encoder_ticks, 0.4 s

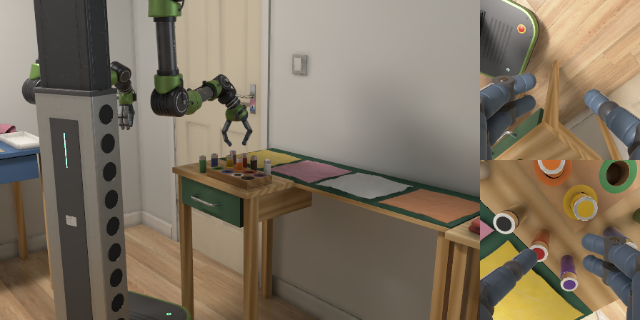R joints -2 -5 105 -34 -77 -122, 469 -266 904, 0 0 -100, -57 82 0, 42, tips 0 -30 146, 12 28 146, -12 29 147. L joints -12 -25 129 -21 -70 -147, 360 200 953, 0 0 -100, 94 34 0, 45, tips 0 32 146, 12 -30 147, -12 -30 147. Torso joints 744. Base. Camera -1338 -1252 1337, 86 46 -24, 47 -88 0
2024,1989,3238,1665,1168,660,42,0,-30,146,12,28,146,-12,29,147,1913,1764,3516,1807,1253,375,45,0,32,146,12,-30,147,-12,-30,147,744,0,0,2048

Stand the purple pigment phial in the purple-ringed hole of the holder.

1965,2085,3123,1645,1152,721,42,0,-30,146,12,28,146,-12,29,147,1913,1764,3516,1808,1253,375,46,0,32,146,12,-31,147,-12,-31,147,744,0,0,2048
